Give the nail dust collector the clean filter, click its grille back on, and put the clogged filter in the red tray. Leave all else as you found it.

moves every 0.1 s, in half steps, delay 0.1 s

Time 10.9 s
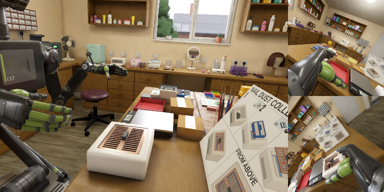C517 R444544364555528579579514440096t515488623i521606624m504606625r487607622l472604602e338575341 L466551520562534429422529445096t515512623i521394624m504394625r487393622l472396602e367601538

hold
B502503498
B507512492
B515525484
B522536476
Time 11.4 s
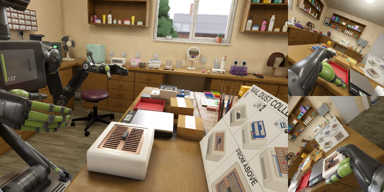C517 R445544364556528578578514439096t515488623i521606624m504606625r487607622l472604602e339575343 L468551519561534428421529446096t515512623i521394624m504394625r487393622l472396602e369601539

R510500508 L510506508 B527543471
B530549467
B532551466
B532550466
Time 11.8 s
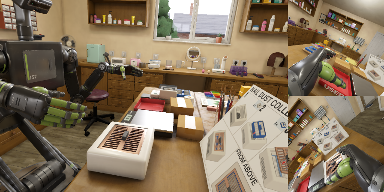C517 R453544370562528573573514433096t515488623i521606624m504606625r487607622l472604602e346575358 L489551523555534424417529453096t515512623i521394624m504394625r487393622l472396602e392601551

B529545469
B524539474
B518530480
B511519487
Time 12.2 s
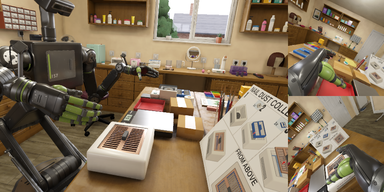C517 R464544376569529567566514426096t515488623i521606624m504606625r487607622l472604602e354575373 L515552524547534418412528461096t515512623i521394624m504394625r487393622l472396602e419601561

hold
R493498497
hold
hold
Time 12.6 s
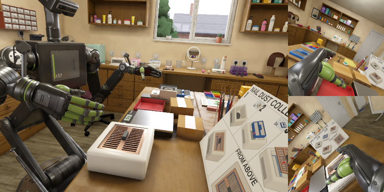C517 R465544376570528566565514425096t515488623i521606624m504606625r487607622l472604602e356575377 L518551524546534418412529463096t515512623i521394624m504394625r487393622l472396602e425601563

hold
hold
hold
hold
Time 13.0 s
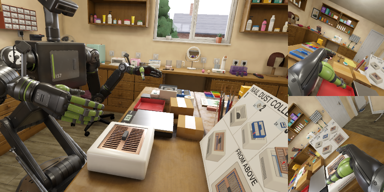C517 R464544376570528566565514425096t515488623i521606624m504606625r487607622l472604602e356575376 L518551524546534418412529463096t515512623i521394624m504394625r487393622l472396602e425601562

R504502501494498501500t500506501i500494501m500493500r500493500l500495503 L513502481508502499500t500494501i500506501m500507500r500507500l500505503
R511506504486494503500t500512501i500488501m500488500r500488500l500491505 L529504460516504497500t500489501i500512501m500512500r500512500l500509505
R518510507479490506500i500486501m500488500r500488500 L545506437524506498500t500489501i500514501m500512500r500512500
R520512508473488507500t500513500i500488500m500488500r500488500l501490504 L552508419532510496500t500487500i500512500m500512500r500512500l501510504
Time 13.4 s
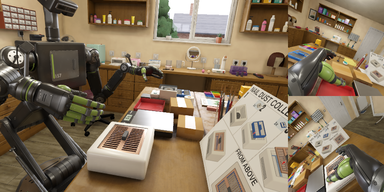C517 R466545377567534566567510426086t515496624i521596626m504598625r488598622l472598606e357574376 L522552518545540420411533467086t515504624i521404626m504402625r487402622l472402606e429601562

R522514508469486508500t500512500i500489500m500488500r500488500l501490503 L551510411536510495500t500488500i500511500m500512500r500512500l501510503
R522514510469486508500t500513500i500489500m500488500r500488500l501491502 L542510409536510495500t500488500i500511500m500512500r500512500l501509502
R520514510469486508500t500513500i500489500m500488500r500488500l500486501 L527508407535510493500t500487500i500511500m500512500r500512500l500514501
R520514510469486508500t500512500i500489500m500488500r500488500l500488500 L517506405537510493500t500489500i500511500m500512500r500512500l500512500
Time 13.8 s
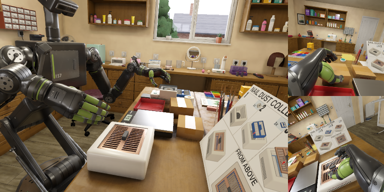C517 R470549379558552563574498433057t515511624i521582626m504583625r488583622l473586609e361570372 L532556499540559430411542484057t515490624i521418626m504417625r488416622l473414609e448597559

R521512512469486508500t500503500i500498500m500499500r500494500l500494500 L502506404538510495500t500490500i500505500m500505500r500505500l500509500
R521514512469486508500t501517497i500491498m500495499r500495500l500496500 L488504405536510495500t500498500i500505500m500505500r500505500
R521514512469486506500t500502500i500497500m500497500l500498500 L474504405535510493500t500498500
R521514514469486508500t500499500i500499500m500498500 L464504405535510493500t500499500i500503500m500502500
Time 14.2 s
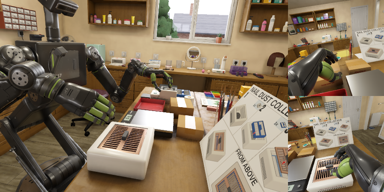C517 R474553381549568555581489442042t515520624i521575625m504577625r488575622l473577609e367567370 L532558481538573444412547501040t515480624i521425626m504425625r488424622l473425609e463592549

R521514514467486508500t501511498i500492499m500495499 L454502407536512495500t501489498i500507499m500504499
R521514512469486508500t500498500i500500501m500499500 L449502412532510496500t500497500i500502500m500501500
R521514514469486508500i500501500e535496502 L457500431526508495500t500501500i500499500
R519514515469486506500 L469498453518506497500
